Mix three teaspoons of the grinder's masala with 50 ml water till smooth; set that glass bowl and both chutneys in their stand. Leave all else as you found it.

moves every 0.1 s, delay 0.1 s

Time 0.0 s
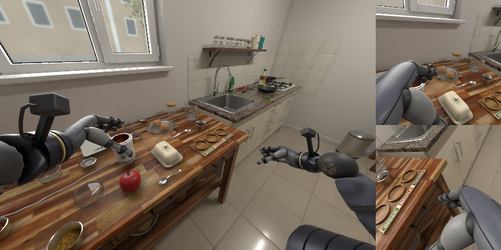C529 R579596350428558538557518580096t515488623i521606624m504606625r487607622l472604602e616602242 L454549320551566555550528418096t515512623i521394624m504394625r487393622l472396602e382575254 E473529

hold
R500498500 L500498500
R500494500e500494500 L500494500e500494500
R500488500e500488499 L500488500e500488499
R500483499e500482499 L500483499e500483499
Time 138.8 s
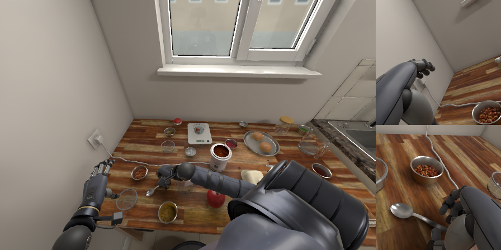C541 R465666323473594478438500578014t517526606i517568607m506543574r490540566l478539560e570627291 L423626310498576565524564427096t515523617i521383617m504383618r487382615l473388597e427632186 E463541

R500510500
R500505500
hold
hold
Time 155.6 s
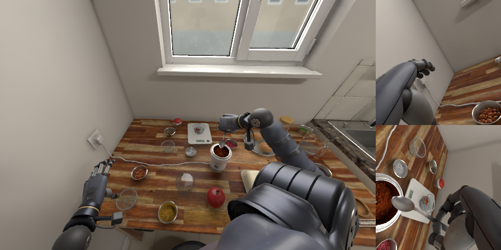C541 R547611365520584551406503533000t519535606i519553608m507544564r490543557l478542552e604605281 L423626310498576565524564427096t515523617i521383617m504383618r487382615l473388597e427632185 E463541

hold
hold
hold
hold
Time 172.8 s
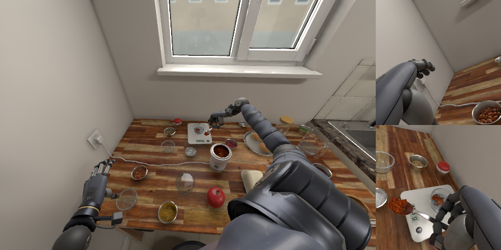C541 R539633398482597483429499570000t518536607i520553608m507545563r489543556l478542551e590596315 L423626310498576565524564427096t515523617i521383617m504383618r487382615l473388597e427632185 E463541

R499510530501517499500t500508496i500492495
R500510530501517499500t500506497i499494496m500500501r500500501l501500501
R501512529501517499500t500504498i499495497m500499502r500499502l501499502
R502516529501517499500i501496497m500499504r500499503
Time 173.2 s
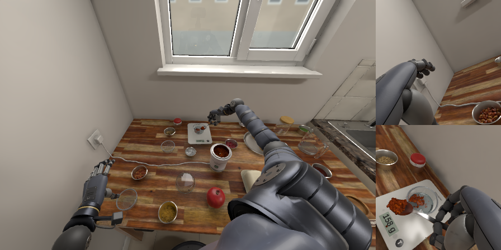C541 R539638411480597488449500586000t518535607i519553608m507545563r490543556l478542551e584598320 L423626310498576565524564427096t515523617i521383617m504383618r487382615l473388597e427632185 E463541

R502521527501516499500m500499504r500499503l501499502
R502523522501513499500
R501521517502510497500
R497510509503507490500m500500502r500499501l500500501
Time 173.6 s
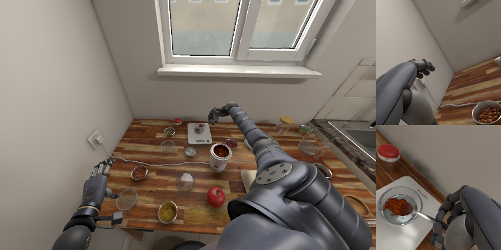C541 R540645421479597493467500594000t518535607i519553608m507544567r490542559l479540554e575599324 L423626310498576565524564427096t515523617i521383617m504383618r487382615l473388597e427632185 E463541

R492498502504503484500
R491492498505501482500
R491492498505500483500m500500499
R491492498504500483500r500501499l501500499
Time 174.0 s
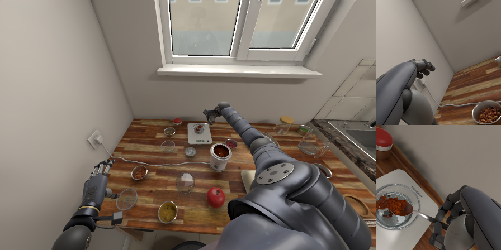C541 R538647423501600500473500596000t518535607i519553608m507544569r490541560l478540555e573599326 L423626310498576565524564427096t515523617i521383617m504383618r487382615l473388597e427632186 E463541

R491492498504500483500m500501498
R491493498504500483500m500501498r500501498
R491493497504500483500
R491492497504500483500l500501499
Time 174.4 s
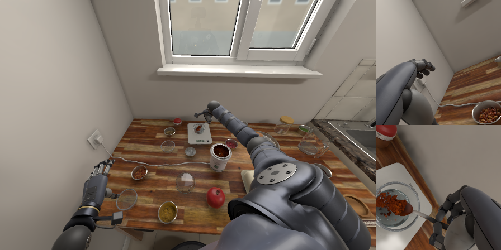C541 R535643423526596506473501596000t518535607i519553608m507545566r490542559l479540554e570599327 L423626310498576565524564427096t515523617i521383617m504383618r487382615l473388597e427632185 E463541

R491493497504500483500m500500499
R491493498504500483500
R491493498504500483500t501504498
R491493498504500483500
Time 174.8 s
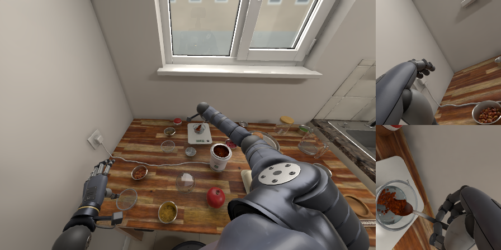C541 R532640422547588511474502596000t518535607i519553608m507545565r490542558l478541553e565599329 L423626310498576565524564427096t515523617i521383617m504383618r487382615l473388597e427632186 E463541

R492493498504500483500r500500499
R492494498504500483500
R492494497504500483500
R491494497504500483500
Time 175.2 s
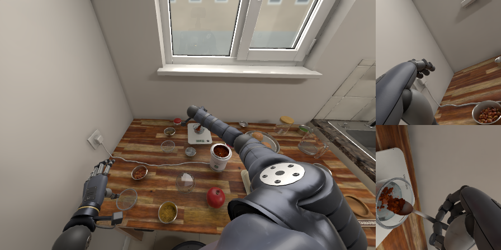C541 R530637422567572516474502597000t518535607i519553608m507545565r490542558l478541553e558600331 L423626310498576565524564427096t515523617i521383617m504383618r487382615l473388597e427632186 E463541

R492495498503500484500
R495497499502500490500
R498499499501500496500
R500500500
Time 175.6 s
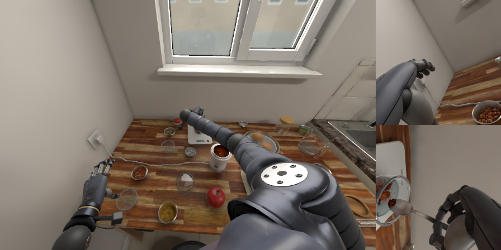C541 R527634421581555519475503597000t518535607i519553608m507545565r490542558l478541553e552600332 L423626310498576565524564427096t515523617i521383617m504383618r487382615l473388597e428632185 E463541

hold
R500501500
hold
hold
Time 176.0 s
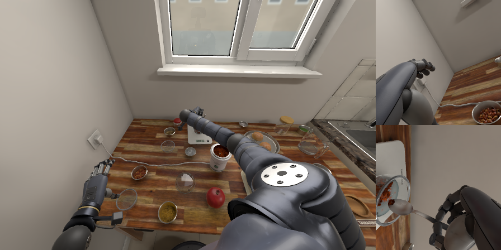C541 R527634421582555519475503597000t518535607i519553608m507545565r490542558l478541553e551600333 L423626310498576565524564427096t515523617i521383617m504383618r487382615l473388597e427632185 E463541

hold
hold
hold
hold
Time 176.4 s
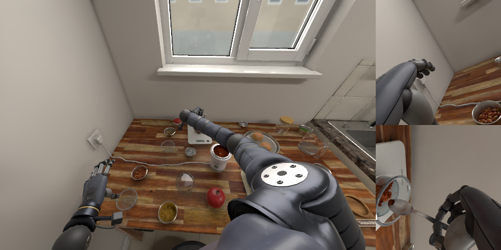C541 R527634421581555519475503597000t518535607i519553608m507545565r490542558l478541553e551600332 L423626310498576565524564427096t515523617i521383617m504383618r487382615l473388597e427632185 E463541

hold
hold
hold
hold
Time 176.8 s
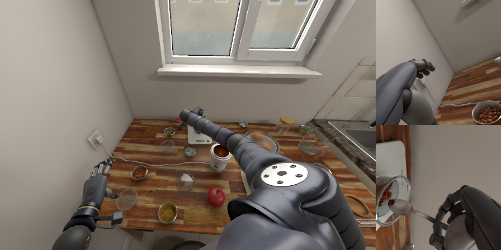C541 R527634421581555519475503597000t518535607i519553608m507545565r490542558l478541553e551600332 L423626310498576565524564427096t515523617i521383617m504383618r487382615l473388597e427632185 E463541

hold
hold
hold
hold
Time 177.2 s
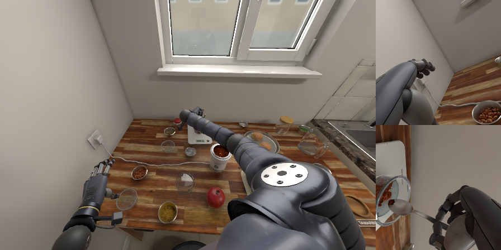C541 R527634421581555519475503597000t518535607i519553608m507545565r490542558l478541553e551600332 L423626310498576565524564427096t515523617i521383617m504383618r487382615l473388597e427632185 E463541

hold
hold
hold
hold
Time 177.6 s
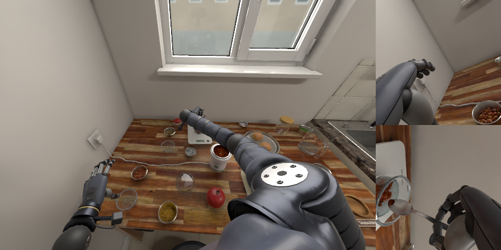C541 R527634421581555519475503597000t518535607i519553608m507545565r490542558l478541553e551600332 L423626310498576565524564427096t515523617i521383617m504383618r487382615l473388597e427632185 E463541

hold
hold
hold
hold
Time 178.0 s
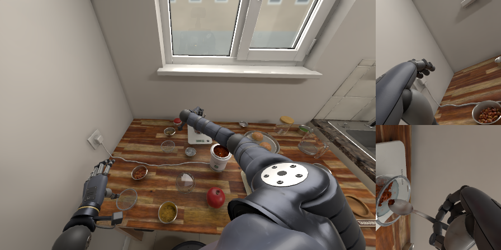C541 R527634421581555519475503597000t518535607i519553608m507545565r490542558l478541553e551600332 L423626310498576565524564427096t515523617i521383617m504383618r487382615l473388597e427632185 E463541

hold
hold
hold
hold
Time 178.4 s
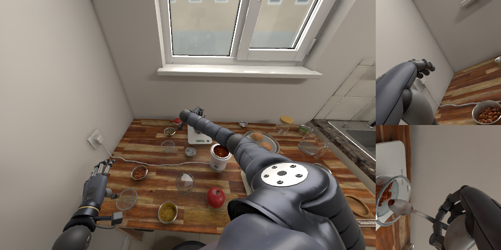C541 R527634421581555519475503597000t518535607i519553608m507545565r490542558l478541553e551600332 L423626310498576565524564427096t515523617i521383617m504383618r487382615l473388597e427632185 E463541

hold
hold
hold
hold
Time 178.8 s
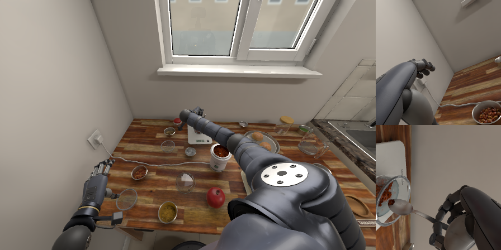C541 R527634421581555519475503597000t518535607i519553608m507545565r490542558l478541553e551600332 L423626310498576565524564427096t515523617i521383617m504383618r487382615l473388597e427632185 E463541

hold
hold
hold
hold
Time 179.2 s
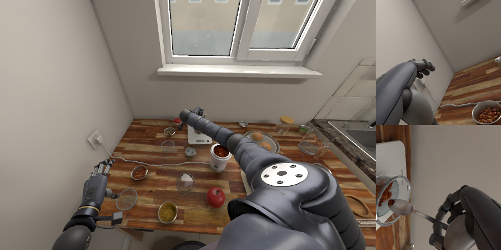C541 R527634421581555519475503597000t518535607i519553608m507545565r490542558l478541553e551600332 L423626310498576565524564427096t515523617i521383617m504383618r487382615l473388597e427632185 E463541

hold
hold
hold
hold
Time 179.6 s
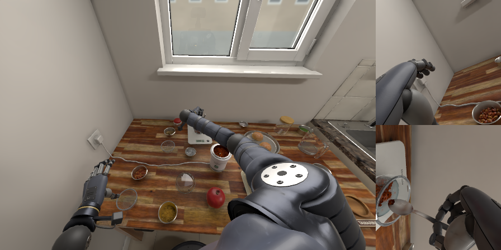C541 R527634421581555519475503597000t518535607i519553608m507545565r490542558l478541553e551600332 L423626310498576565524564427096t515523617i521383617m504383618r487382615l473388597e427632185 E463541

hold
hold
hold
Ri500497498
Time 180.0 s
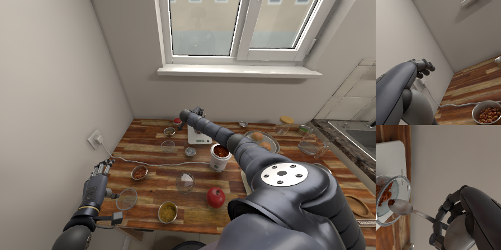C541 R527634421581555519475503597000t518535607i519553608m507545565r490542558l478541553e551600332 L423626310498576565524564427096t515523617i521383617m504383618r487382615l473388597e427632185 E463541

hold
hold
hold
hold
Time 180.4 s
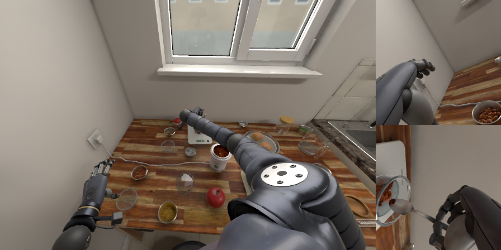C541 R527634421581555519475503597000t518535606i519553608m507545565r490542558l478541553e551600332 L423626310498576565524564427096t515523617i521383617m504383618r487382615l473388597e427632185 E463541

hold
hold
hold
hold
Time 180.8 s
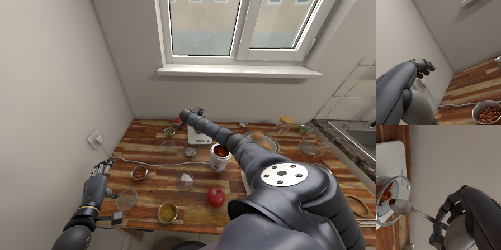C541 R527634421581555519475503597000t518535606i519553608m507545565r490542558l478541553e551600332 L423626310498576565524564427096t515523617i521383617m504383618r487382615l473388597e427632185 E463541

hold
hold
hold
hold
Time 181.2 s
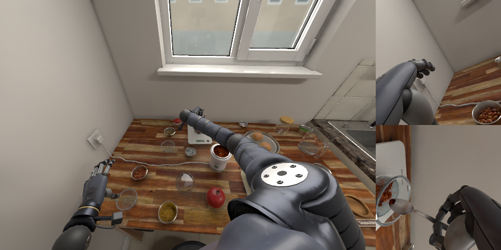C541 R527634421581555519475503597000t518535606i519553608m507545565r490542558l478541553e551600332 L423626310498576565524564427096t515523617i521383617m504383618r487382615l473388597e427632185 E463541

hold
hold
hold
hold
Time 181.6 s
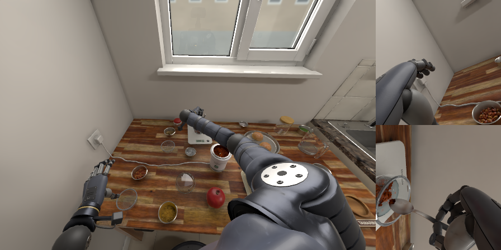C541 R527634421581555519475503597000t518535606i519553608m507545565r490542558l478541553e551600332 L423626310498576565524564427096t515523617i521383617m504383618r487382615l473388597e427632185 E463541

hold
hold
hold
hold
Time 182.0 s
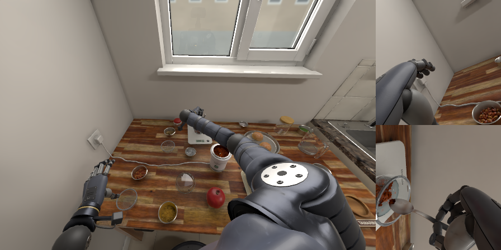C541 R527634421581555519475503597000t518535606i519553608m507545565r490542558l478541553e551600332 L423626310498576565524564427096t515523617i521383617m504383618r487382615l473388597e427632185 E463541

hold
hold
hold
hold
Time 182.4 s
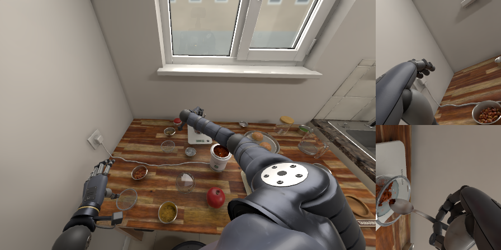C541 R527634421581555519475503597000t518535606i519553608m507545565r490542558l478541553e551600332 L423626310498576565524564427096t515523617i521383617m504383618r487382615l473388597e427632185 E463541

hold
hold
hold
hold
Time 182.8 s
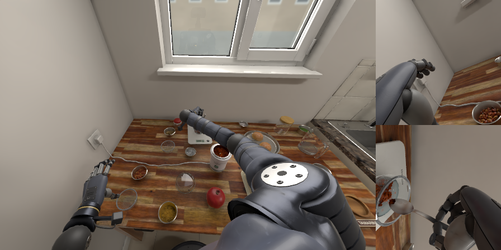C541 R527634421581555519475503597000t518535606i519553608m507545565r490542558l478541553e551600332 L423626310498576565524564427096t515523617i521383617m504383618r487382615l473388597e427632185 E463541

hold
hold
hold
hold
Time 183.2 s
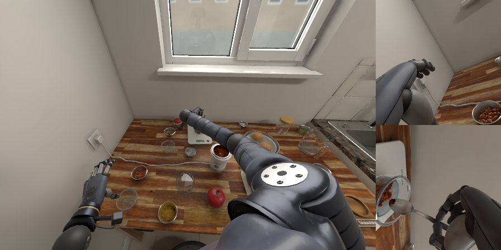C541 R527634421581555519475503597000t518535606i519553608m507545565r490542558l478541553e551600332 L423626310498576565524564427096t515523617i521383617m504383618r487382615l473388597e427632185 E463541

hold
hold
hold
hold
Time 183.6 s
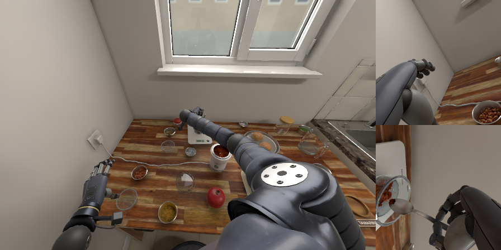C541 R527634421581555519475503597000t518535606i519553608m507545565r490542558l478541553e551600332 L423626310498576565524564427096t515523617i521383617m504383618r487382615l473388597e427632185 E463541

hold
hold
hold
hold
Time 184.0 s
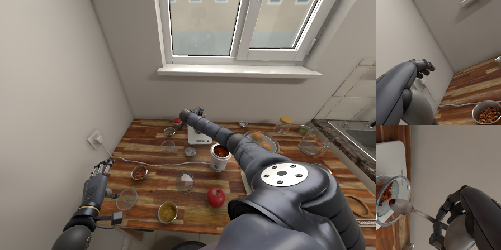C541 R527634421581555519475503597000t518535606i519553608m507545565r490542558l478541553e551600332 L423626310498576565524564427096t515523617i521383617m504383618r487382615l473388597e427632185 E463541

R501499500
R503498500500500503500
R506495501500501508500
R509492502499502513500
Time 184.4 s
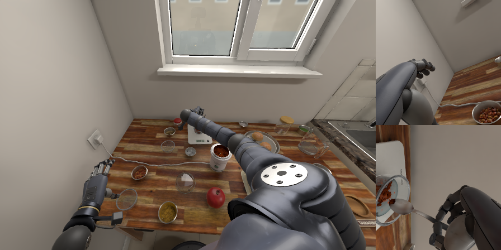C541 R527634421581556519475503597000t518535606i519553608m507545565r490542558l478541553e552600332 L423626310498576565524564427096t515523617i521383617m504383618r487382615l473388597e427632185 E463541

R512488503499503516500
R511483502499503515500
R508477501499502511500
R504467498499500506500
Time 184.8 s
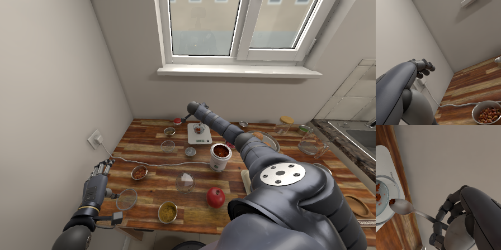C541 R531628422566573516478499598000t518535606i519553608m507545565r490542558l478541553e559598332 L423626310498576565524564427096t515523617i521383617m504383618r487382615l473388597e427632185 E463541

R502457493499497502500e515485504
R503453484500492501500e525484501
R506456476500488501500e534485495
R508465470499486501500
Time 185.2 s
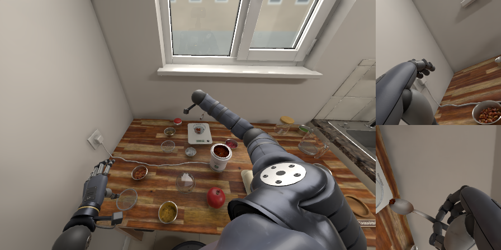C541 R533611417562576521471498596000t518535606i519553608m507545565r490542558l478541553e567593333 L423626310498576565524564427096t515523617i521383617m504383618r487382615l473388597e428632185 E463541

R508474468498484501500t502505497r500500501
R507481467498483502500m500500501l500499501
R507484467499483502500
R508486470499484501500m500499502r500499501
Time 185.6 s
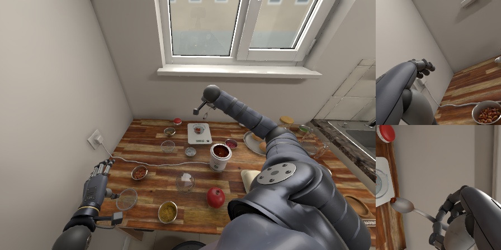C541 R536600404554577534449498586000t519536606i519554608m507545566r490542559l478541553e584586327 L423626310498576565524564427096t515523617i521383617m504383618r487382615l473388597e427632185 E463541

R508488473498486501500t501504498m500499502r500499502l501500501e540456481
R504489476498488501500e533453483
R501490479498489501500l501500501e519486484
R502492482499490501500m500500501e507520484
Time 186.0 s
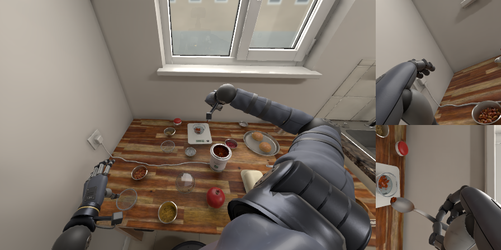C541 R537594393545578543432499573000t519536606i519554608m507543568r490541560l479540554e601569319 L423626310498576565524564427096t515523617i521383617m504383618r487382615l473388597e427632186 E463541

R505494484499492501500
R507491483499491501500
R508487475498488501500m500501499r500501499l500500499
R508486469498484501500m500501498r500501498
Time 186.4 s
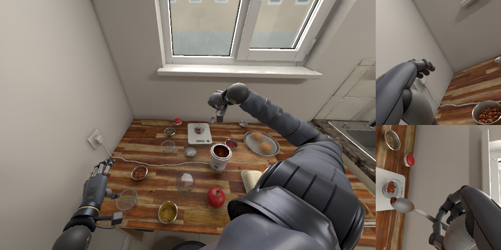C541 R539591385537580548422499562000t519536606i519554608m507543568r490541561l479540555e604579311 L423626310498576565524564427096t515523617i521383617m504383618r487382615l473388597e427632185 E463541

R508490467499483500500
R508500468499483500500
R507515471498485500500
R506530477498488501500m500500501r500500501l500500501
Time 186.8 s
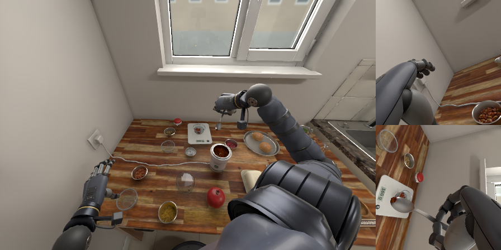C541 R542588373525581554410499543000t519536606i519554608m507544566r490542559l479540554e604593301 L423626310498576565524564427096t515523617i521383617m504383618r487382615l473388597e427632186 E463541

R504542486499492501500
R502546493499496500500
R500539497r500500499l500500499
R499527499m500500499
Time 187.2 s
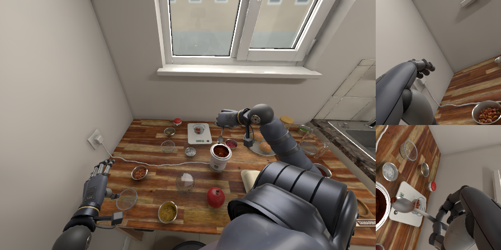C541 R543606366517582555405499531000t519536606i519554608m507544567r490542560l478540554e602606285 L423626310498576565524564427096t515523617i521383617m504383618r487382615l473388597e427632186 E463541

R499513500m500500498
R500504500t500504498r500500499l501501499
hold
hold
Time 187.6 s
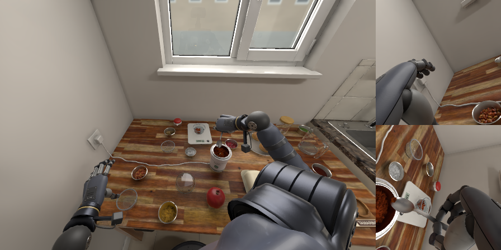C541 R543612366518582555405499531000t518536606i519554608m507544565r490542559l479541553e601608280 L423626310498576565524564427096t515523617i521383617m504383618r487382615l473388597e427632185 E463541

hold
hold
hold
hold
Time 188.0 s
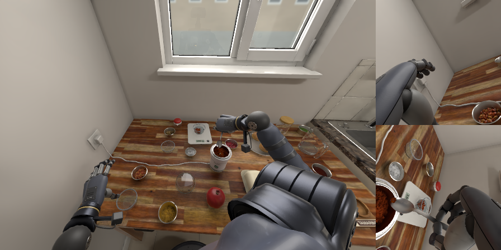C541 R543612366518582555405499531000t518536606i519554608m507544565r490542558l479541553e601608280 L423626310498576565524564427096t515523617i521383617m504383618r487382615l473388597e427632185 E463541

hold
hold
hold
hold
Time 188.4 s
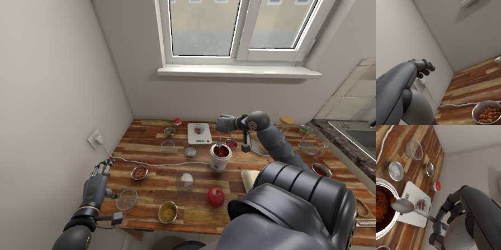C541 R543612366518582555405499531000t518536606i519554608m507544565r490542558l479541553e601608280 L423626310498576565524564427096t515523617i521383617m504383618r487382615l473388597e427632185 E463541

hold
hold
hold
hold
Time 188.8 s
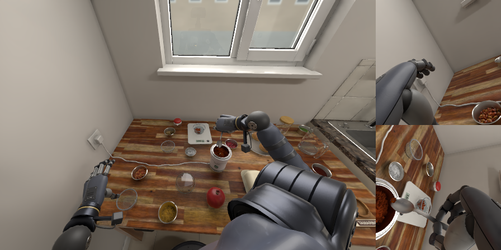C541 R543612366518582555405499531000t518536606i519554608m507544565r490542558l479541553e601608280 L423626310498576565524564427096t515523617i521383617m504383618r487382615l473388597e427632185 E463541

hold
hold
hold
hold
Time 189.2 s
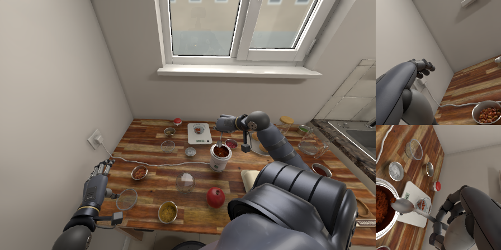C541 R543612366518582555405499531000t518536606i519554608m507544565r490542558l479541553e601608280 L423626310498576565524564427096t515523617i521383617m504383618r487382615l473388597e427632185 E463541

hold
hold
hold
hold
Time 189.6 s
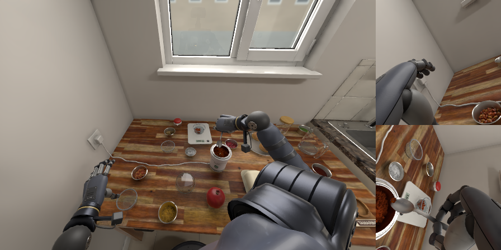C541 R543612366518582555405499531000t518536606i519554608m507544565r490542558l479541553e601608280 L423626310498576565524564427096t515523617i521383617m504383618r487382615l473388597e427632185 E463541

hold
hold
hold
hold
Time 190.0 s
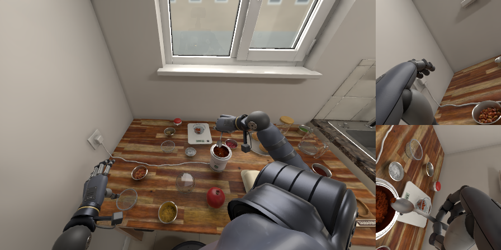C541 R543612366518582555405499531000t518536606i519554608m507544565r490542558l479541553e601608280 L423626310498576565524564427096t515523617i521383617m504383618r487382615l473388597e427632185 E463541

hold
hold
hold
hold
